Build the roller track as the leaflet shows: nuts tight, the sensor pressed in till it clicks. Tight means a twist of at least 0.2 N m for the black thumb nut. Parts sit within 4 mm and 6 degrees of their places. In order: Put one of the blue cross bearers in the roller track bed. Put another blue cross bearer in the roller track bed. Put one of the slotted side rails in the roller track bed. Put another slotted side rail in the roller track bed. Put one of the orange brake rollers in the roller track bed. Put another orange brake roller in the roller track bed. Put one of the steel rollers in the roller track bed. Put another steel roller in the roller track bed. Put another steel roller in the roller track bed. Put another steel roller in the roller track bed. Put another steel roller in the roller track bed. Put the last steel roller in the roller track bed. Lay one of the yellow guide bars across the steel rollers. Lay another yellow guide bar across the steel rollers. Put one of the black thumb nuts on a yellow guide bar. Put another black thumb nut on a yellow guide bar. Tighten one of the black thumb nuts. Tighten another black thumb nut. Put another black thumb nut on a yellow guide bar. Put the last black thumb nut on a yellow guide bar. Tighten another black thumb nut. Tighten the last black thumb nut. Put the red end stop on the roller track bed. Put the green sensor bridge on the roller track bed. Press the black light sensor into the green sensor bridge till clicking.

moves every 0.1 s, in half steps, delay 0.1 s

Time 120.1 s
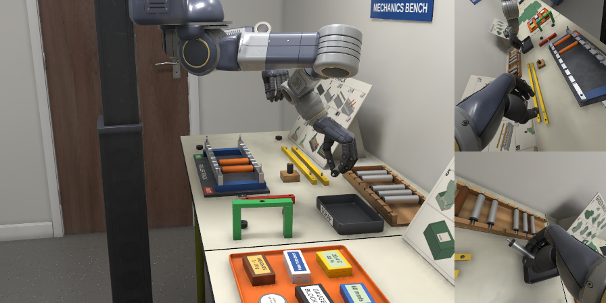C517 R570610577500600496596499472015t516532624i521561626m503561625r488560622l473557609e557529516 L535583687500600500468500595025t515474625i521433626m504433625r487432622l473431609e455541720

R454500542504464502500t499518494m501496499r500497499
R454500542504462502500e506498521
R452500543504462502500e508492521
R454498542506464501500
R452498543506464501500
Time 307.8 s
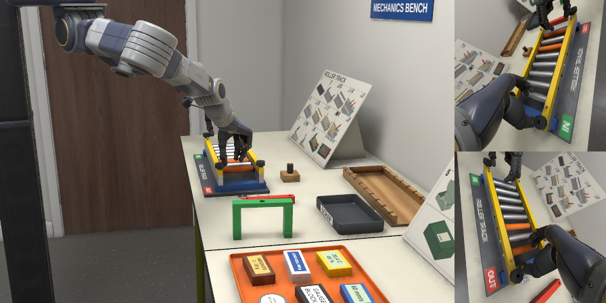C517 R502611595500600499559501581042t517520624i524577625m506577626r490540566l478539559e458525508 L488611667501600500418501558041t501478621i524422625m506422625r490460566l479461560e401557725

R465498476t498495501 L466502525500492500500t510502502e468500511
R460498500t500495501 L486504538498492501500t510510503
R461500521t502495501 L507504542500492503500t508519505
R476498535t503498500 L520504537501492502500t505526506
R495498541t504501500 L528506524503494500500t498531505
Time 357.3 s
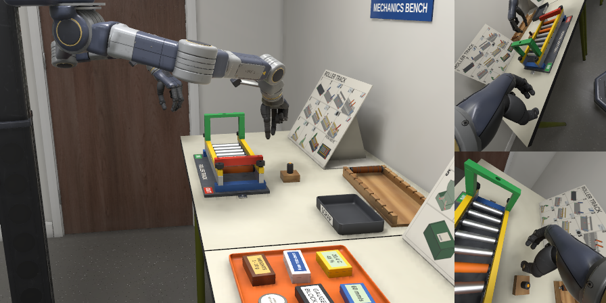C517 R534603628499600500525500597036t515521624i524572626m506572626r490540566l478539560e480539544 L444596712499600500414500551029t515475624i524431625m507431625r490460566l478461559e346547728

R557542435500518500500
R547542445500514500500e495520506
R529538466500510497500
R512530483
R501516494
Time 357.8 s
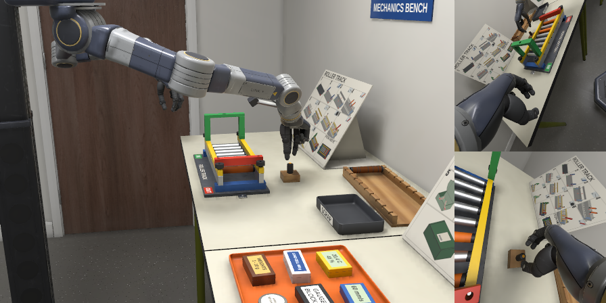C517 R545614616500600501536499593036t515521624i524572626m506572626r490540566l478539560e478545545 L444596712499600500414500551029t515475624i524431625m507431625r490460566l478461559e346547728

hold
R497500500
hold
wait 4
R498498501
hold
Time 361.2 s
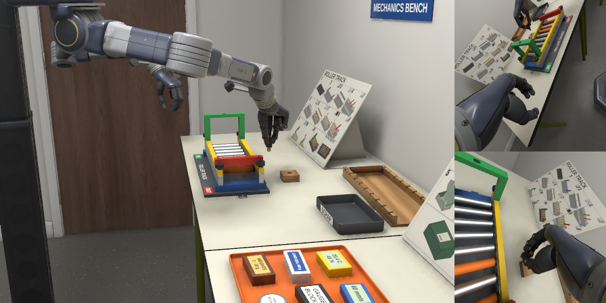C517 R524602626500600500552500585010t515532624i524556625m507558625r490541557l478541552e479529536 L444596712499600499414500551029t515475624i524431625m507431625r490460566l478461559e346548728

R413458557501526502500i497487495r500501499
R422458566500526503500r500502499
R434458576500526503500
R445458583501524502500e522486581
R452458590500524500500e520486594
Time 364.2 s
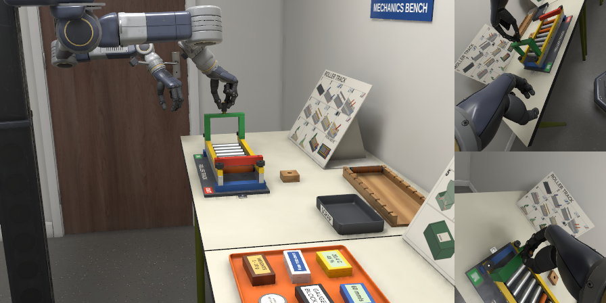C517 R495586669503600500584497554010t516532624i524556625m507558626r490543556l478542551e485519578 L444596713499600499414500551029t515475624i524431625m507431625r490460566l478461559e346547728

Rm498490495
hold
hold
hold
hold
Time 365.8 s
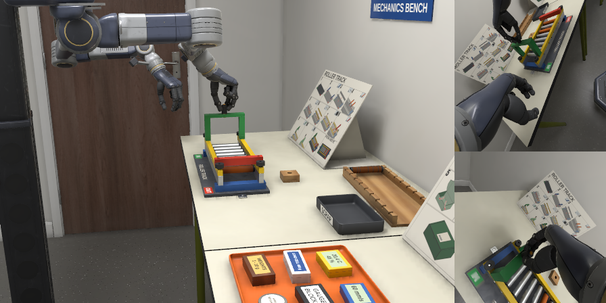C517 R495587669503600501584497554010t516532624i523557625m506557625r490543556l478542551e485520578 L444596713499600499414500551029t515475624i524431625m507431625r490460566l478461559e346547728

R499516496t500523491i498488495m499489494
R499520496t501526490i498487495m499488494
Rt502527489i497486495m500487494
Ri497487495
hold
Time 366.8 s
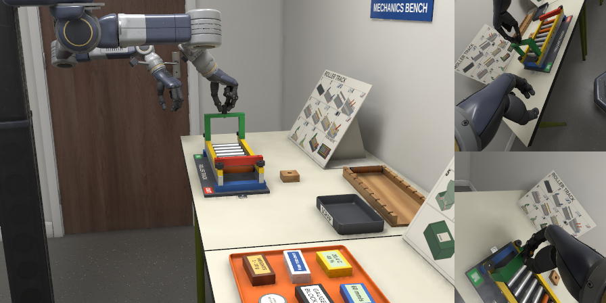C517 R495588669503600500584497554010t516532624i524556625m507558625r490543556l478542551e485521578 L444596713499600499414500551029t515475624i524431625m507431625r490460566l478461559e346547728

R499490496m498486492
R498490497t501519493i498490496m498489494
Rt501518494m498489495
R498496497
Rt501519494
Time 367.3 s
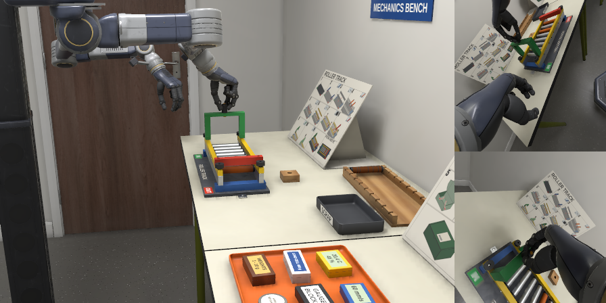C517 R495587669503600500584497554010t516532624i525556625m506557625r490543556l478542551e485520577 L444596713499600499414500551029t515475624i524431625m507431625r490460566l478461559e346547728

hold
hold
R499500498
R499502498
R498504497
R498504497
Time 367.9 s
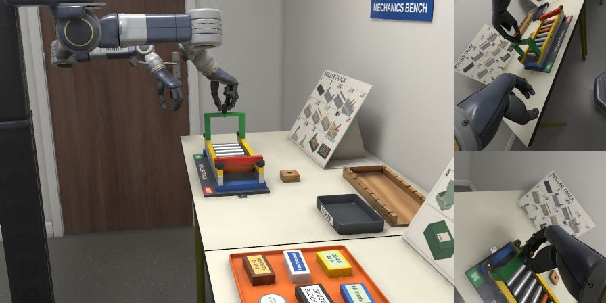C517 R495587669503600500584497554010t516532624i525556625m505557625r490543556l478542551e485520577 L444596713499600499414500551029t515475624i524431625m507431625r490460566l478461559e346547728

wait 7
Rt501510497i498495498m500495497
Rt500499500i500499500m500499500
Rt500498500i500501500m500501500
Rt500497500i500503500m500503500
Rt500497500i500504500m500504500
Rt500493500i501511500m500510500r500499502l500499501
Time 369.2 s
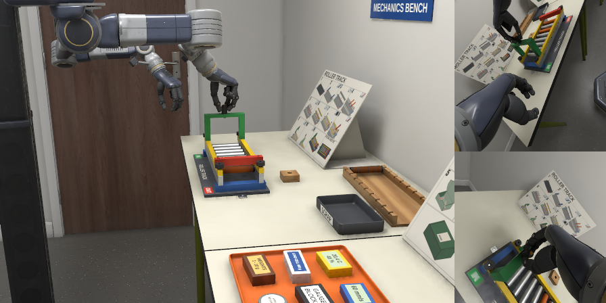C517 R495588669503600500584497554016t516529624i525559625m505561625r490543556l478542551e485521577 L444596713499600499414500551029t515475624i524431625m507431625r490460566l478461559e346547728

Rt499495500i500510500m500509500r500496504l500500503
Ri499508500r500499505l500499503
Rt499500500m501502500r500499503l501498506
Ri499501500r499501505
Rl500500503
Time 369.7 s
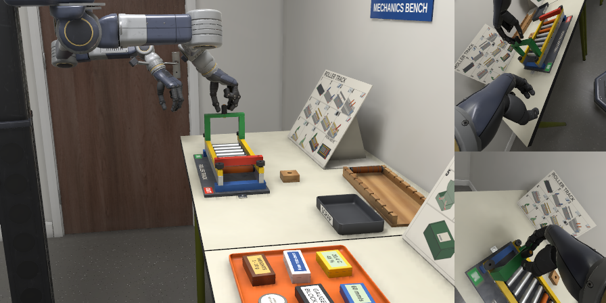C517 R495588669503600500584497554030t515524624i524570626m506569625r490541561l478539557e485521577 L444596713499600499414500551029t515475624i524431625m507431625r490460566l478461559e346547728

Rl500500502
Rr500500502
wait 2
R499482496500498500500t500492500i500508500m500508500r500499501l501500501
R500464487t500483500i500516500m500517500e502476486 Le503502500
R506456458500492500500t500481500i500518500m500519500e504466452
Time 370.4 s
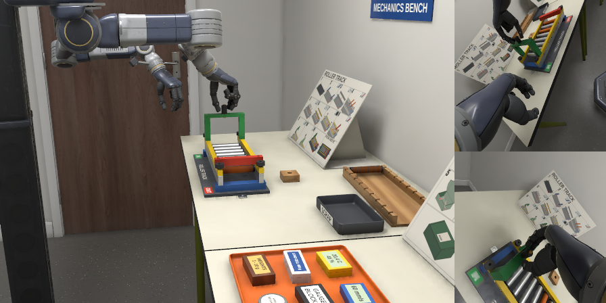C517 R495585669503600500584497555037t515521624i524574626m507573626r490541565l479539559e485518576 L444596713499600499414500551029t515475624i524431625m507431625r490460566l478461559e346547728

R510460426498486501500
R512474406498482501500
R514488398501480502500e490490386
R516500394500480503500e480492386
R515506396498480501500e471496390
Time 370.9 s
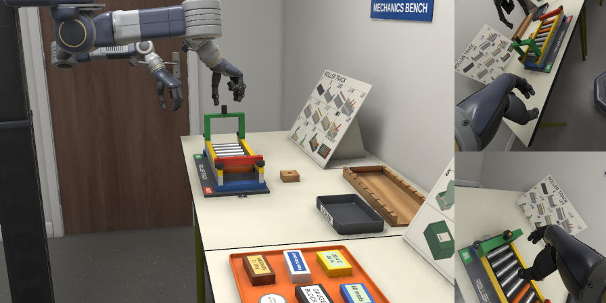C517 R499578646503600501575498566070t515504624i524589626m507589625r490540566l479539560e483513547 L444596712499600499414500551029t515475624i524431625m507431625r490460566l478461559e346547728

R514508398498480501500e461498390
R515506396500480503500e451496394
R515506396500478503500e445492406
R514508395500478500500e440498415
R517508395500480500500e437508422
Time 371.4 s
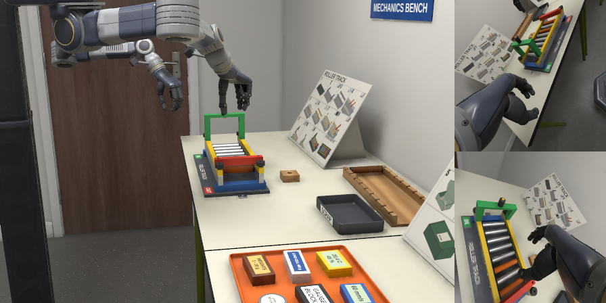C517 R504580618501600500560499580070t515504624i524589626m507589625r490540566l479539560e469512519 L444596713499600499414500551029t515475624i524431625m507431625r490460566l478461559e346548728

R515506396500480503500
R515506396500478503500
R515508399498478501500
R514506405500480500500e446538461
R513506413500482500500e458530474
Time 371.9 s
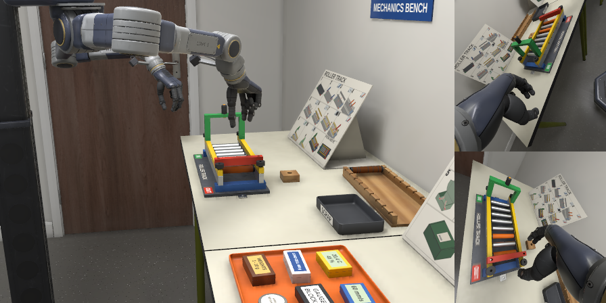C517 R508582589500600500544500590070t515504624i524589626m507589625r490540566l479539560e451521502 L444596712499600500414500551029t515475624i524431625m507431625r490460566l478461559e346548728

R508504434498486501500
R503504458498490501500
R501502482
R499500496
hold
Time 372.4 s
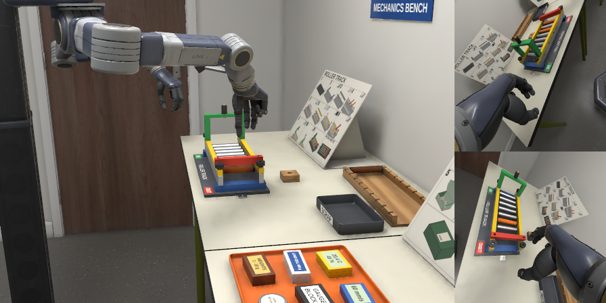C517 R510583577499600501535500594070t515504624i524589626m507589625r490540566l479539560e447525500 L444596712499600500414500551029t515475624i524431625m507431625r490460566l478461559e346548728

hold
hold
hold
hold
hold
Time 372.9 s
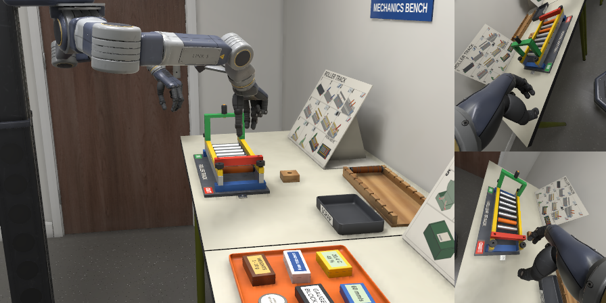C517 R510583577499600500535500594070t515504624i524589626m507589625r490540566l479539560e447525500 L444596712499600500414500551029t515475624i524431625m507431625r490460566l478461559e346548728

hold
hold
hold
hold
hold
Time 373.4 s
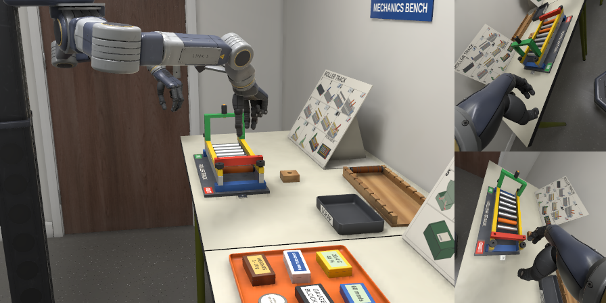C517 R510583577499600500535500594070t515504624i524589626m507589625r490540566l479539560e447525500 L444596712499600500414500551029t515475624i524431625m507431625r490460566l478461559e346548728

done
